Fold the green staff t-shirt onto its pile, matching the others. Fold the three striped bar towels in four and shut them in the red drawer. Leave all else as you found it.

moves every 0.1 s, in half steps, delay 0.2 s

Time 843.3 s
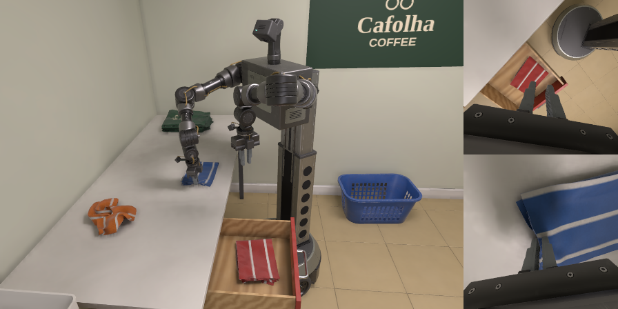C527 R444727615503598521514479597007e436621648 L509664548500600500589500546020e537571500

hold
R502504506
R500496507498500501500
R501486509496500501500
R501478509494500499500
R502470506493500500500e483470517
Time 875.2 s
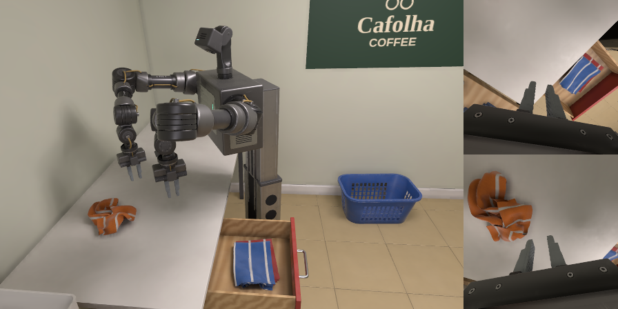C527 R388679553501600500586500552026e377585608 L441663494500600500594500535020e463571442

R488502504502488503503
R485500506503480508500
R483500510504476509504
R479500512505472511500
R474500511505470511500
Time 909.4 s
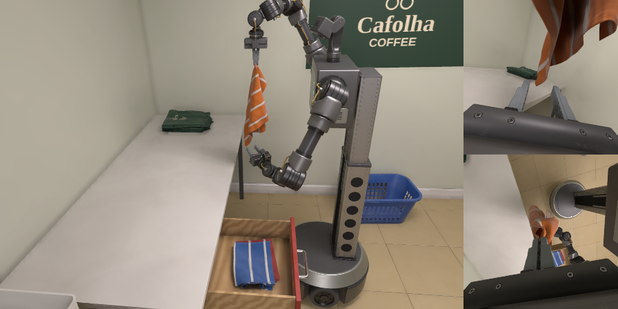C527 R529586666500600500599500484003e577518711 L519699660455476586589500546042e559681548

hold
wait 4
L500500500
hold
L496498505
L493494517
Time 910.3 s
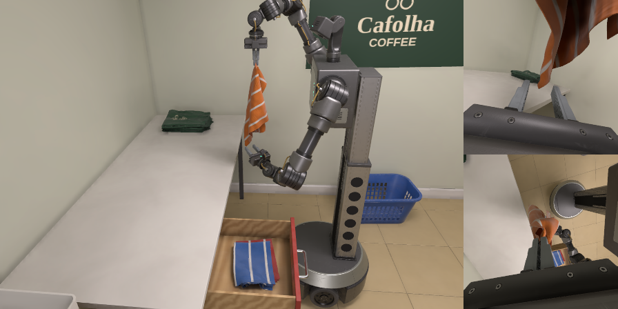C527 R529586666500600500599500485003e577518711 L518698660452474584587500549042e560682550

L486490529
L482488540
L479488539
L482488537
L487492526
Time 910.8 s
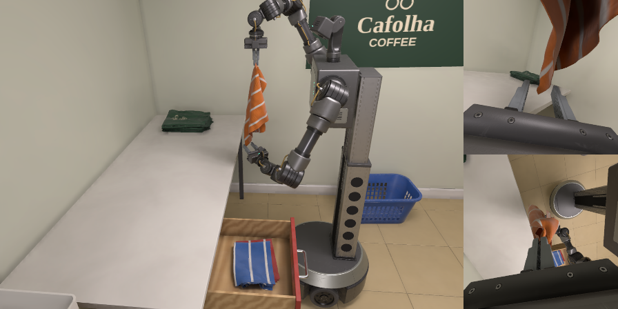C527 R529586666500600500599500485003e577518711 L515696668453474584587500549042e557682556

L493496515
hold
hold
L502500499500500500490
hold
hold
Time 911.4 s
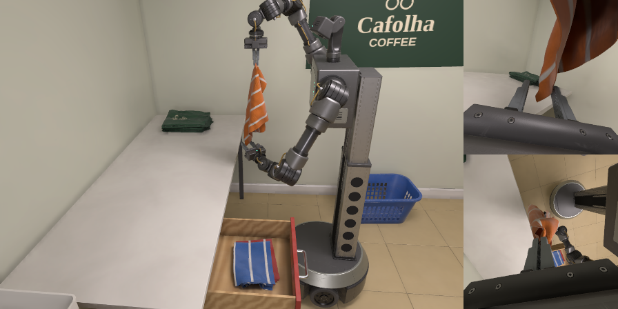C527 R529586666500600500599500485003e577518711 L513695671452474584587500549039e556682559

hold
L500500500498500501490
hold
hold
hold
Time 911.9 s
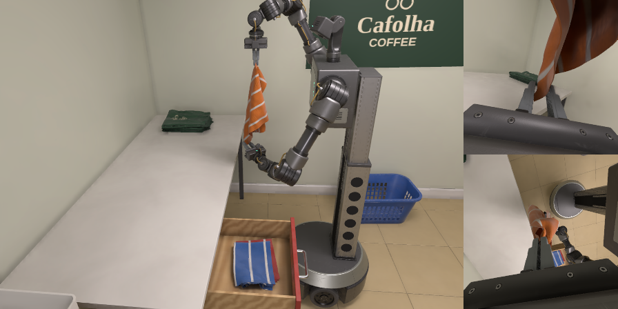C527 R529586666500600500599500485003e577518711 L513695671453474584587500549022e556682559

L500498500500500500490
hold
hold
hold
L500500500500500500494
hold
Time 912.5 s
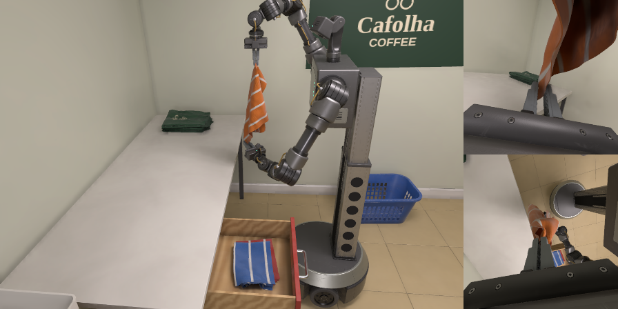C527 R529586666500600500599500485003e577518711 L513695671453474584587500549012e556682558

L501500502500500500505
hold
L500500500500500500495
hold
hold
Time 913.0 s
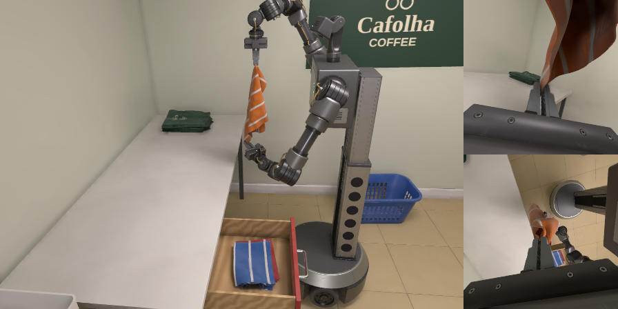C527 R529586666500600500599500485003e577518711 L513695671453474584587500549002e556682559

hold
hold
hold
hold
hold
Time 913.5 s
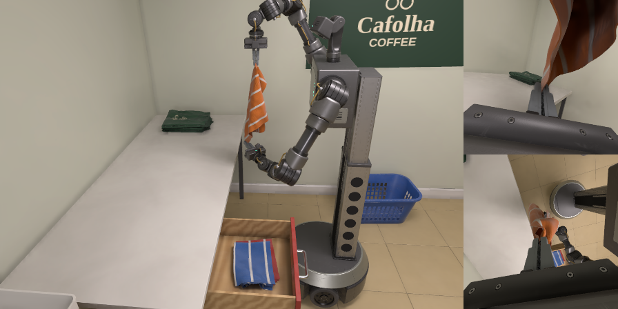C527 R529586666500600500599500485003e577518711 L513695671453474584587500549002e556682559

hold
hold
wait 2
R503504510 L502494486496504498500
R505510524498500501500 L504488470489506495500
R506516540496500501500 L504480450483508493500
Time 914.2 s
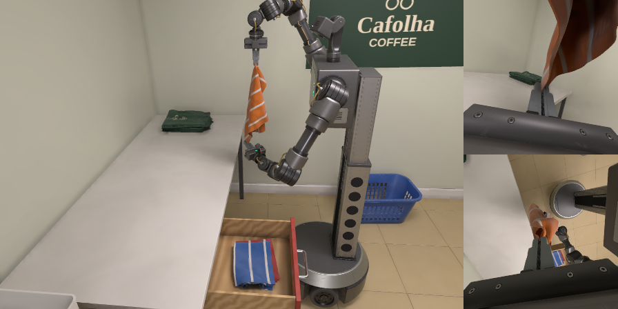C527 R529586666500600500599500485003e577518712 L513695670453475585587500548002e555681557

R507522551 L506474439479510491500
R509528557496500501500 L507468431476514490500
R509530557496500501500 L508464428475514489500
R508532556496500501500 L508462428475514489500
R508536553496500501500 L508460433472516488500
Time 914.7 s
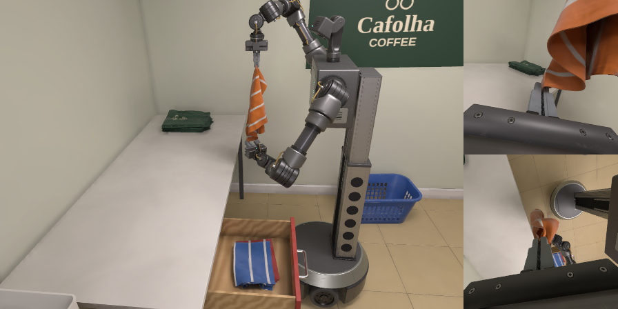C527 R531593680499600496599500485003e577522728 L515687653460498592592501540002e547667534

R509538547496500501500e506522560 L508458438472516488500e467396423
R507538541494500499500e507522554 L508456445472516488500
R505540538494500499500 L508456453473514490500
R506542533493500500500 L509456457471514491500
R504544527491500501500 L508454463470514492500
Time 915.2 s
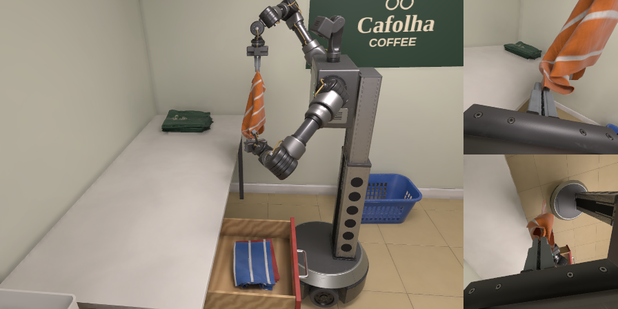C527 R532603691499600491599500485003e578528743 L517677639473523593596501528002e541642515

R503546525490500503500 L508450463469514495500
R503548525490502503500 L507448465469514495500
R505552524490500503500 L508448467469514495500
R505554521488500501500 L508446467469514495500
R504558519487500502500e499544547 L508444467468514496500
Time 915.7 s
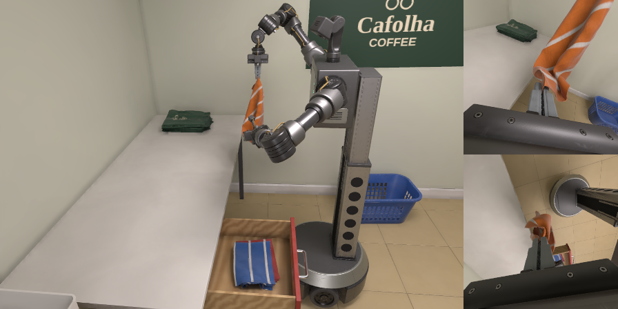C527 R533614696498599484599500485003e577537756 L519666630483546587598502518002e537619508

R503558518487500502500 L508442470468514496500
R502560516490500503500 L507440473468512496500
R502560513490500503500 L508438477469512495500e480402524
R503562510490502503500 L505436479468512496500
R502562506488502501500 L506434484468514496500
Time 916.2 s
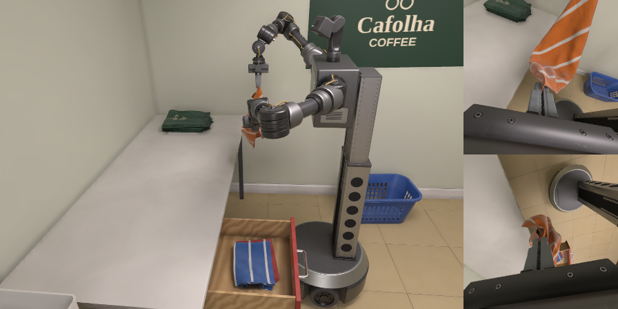C527 R534629700496596474599500485003e576549767 L521651622493568573600502507002e533596510

R501564504487500502500 L505432489468514496500
R499562498485500503500 L504430495468512496500
R499562491482500503500e496558530 L503428500469510498500
R497562482480500502500e494560526 L504424509471508501500
R497564475478500503500e492564523 L506422515470508502500
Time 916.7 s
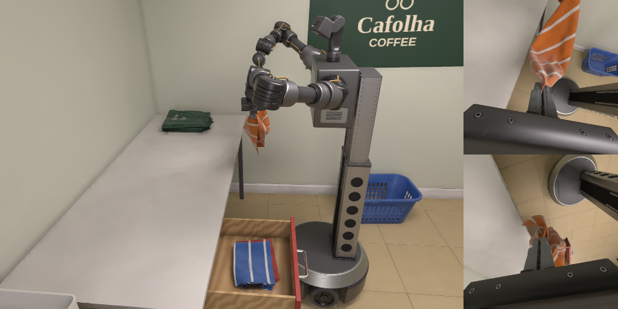C527 R534644700495593463599500485003e574563775 L521635619501585553600500498002e529573520

R496564466478502503500e486564518 L505420521470508502500
R495564459478502503500 L505418528470508502500
R494566450476500505500 L504416534471508501500e516400599
R492566444477500506500 L505416538470506502500
R490568438479500505500 L507412544471506504500e545394615
